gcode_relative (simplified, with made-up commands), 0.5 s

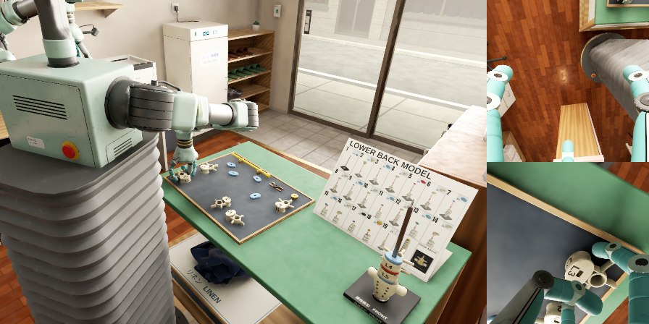R 437 -71 33, 0 0 -100, 56 83 0, 60, tips 0 28 102, 38 21 146, -37 22 147. L 344 295 453, 0 0 -100, 0 -100 0, 142, tips 0 82 147, 71 -41 147, -71 -41 147. Base. Camera -592 -663 778, 82 28 -49, 34 -94 3

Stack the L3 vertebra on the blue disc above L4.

T1 G91 G1 X0.0 Y0.0 Z0.0 A0.0 B0.0 C0.0 S48.7
T1 M100 (index) -8.6 -4.1 -0.2
T1 M100 (middle) 9.6 -6.2 -0.2
